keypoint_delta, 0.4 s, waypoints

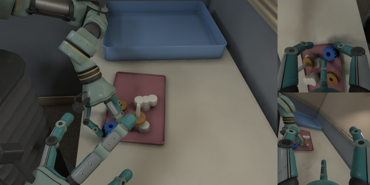R -46 324 205, 51 7 86, 86 -1 -51, 142, tips 0 -82 147, 71 41 147, -71 41 147. L -60 551 396, 36 84 -41, -93 28 -25, 64, tips 0 40 147, 34 -20 146, -35 -20 147. Camera 594, 2 72 70, 100 -3 0

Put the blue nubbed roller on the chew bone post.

R500500500 L500506501495501498503498500t500500500i500500500m500500500
